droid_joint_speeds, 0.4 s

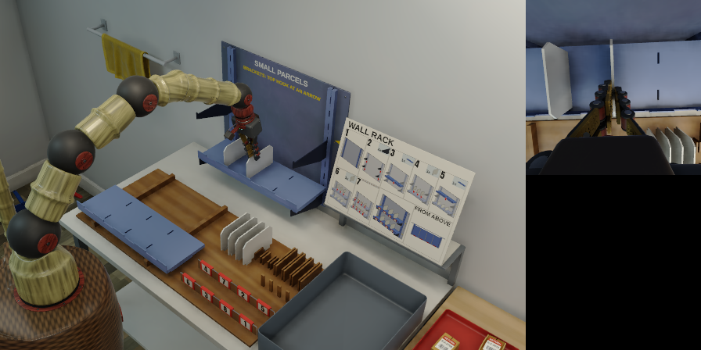R joints -24 40 22 56 0 47 0, 783 342 201, 24 11 -96, 41 -91 0, 3. Torso joints 258. Camera 93 -1260 1425, 33 73 -60, 91 -41 1

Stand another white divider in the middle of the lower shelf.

[0.00, 0.00, 0.00, 0.00, 0.00, 0.00, 0.00, 0.89, 0.000]
